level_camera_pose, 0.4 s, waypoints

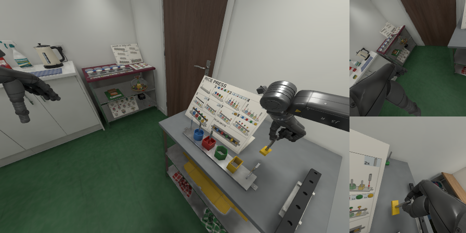R 415 360 320, 1 100 1, 100 -1 -5, 0, tips 15 38 124, 16 58 125, 7 45 65, -10 41 58, -22 41 52. L -409 204 301, 0 100 0, 10 0 -100, 96, tips 15 12 123, 21 -106 124, 4 -106 125, -13 -107 122, -28 -104 102. Base. Head -6 33. Camera 528, 1 62 78, 100 -1 0
R604590330501600501600499495000t500500500i500500500m500500500r500500500l500500500 L398551325500600500510500400096t500500500i500500500m500500500r500500500l500500500 B500500500 E500500

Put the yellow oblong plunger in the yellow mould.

R569591319501600500600499504000t501507498i501494498l501500501 L397551325
